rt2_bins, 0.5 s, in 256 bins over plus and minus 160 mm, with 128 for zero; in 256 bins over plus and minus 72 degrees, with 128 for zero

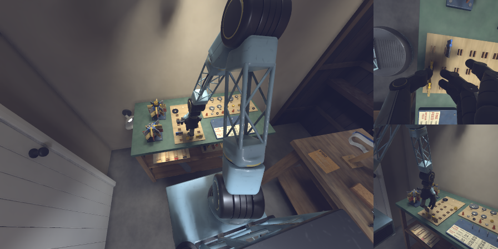R 554 24 110, 9 13 -99, 100 -3 9, 17, tips 0 -19 176, 30 79 178, 0 21 178, -30 19 178. Camera 12 184 904, 60 -16 -79, -26 -97 0

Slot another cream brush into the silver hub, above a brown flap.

0 119 115 87 127 127 122 227 128 128 128 128 128 128 128 128 128 128 128 128
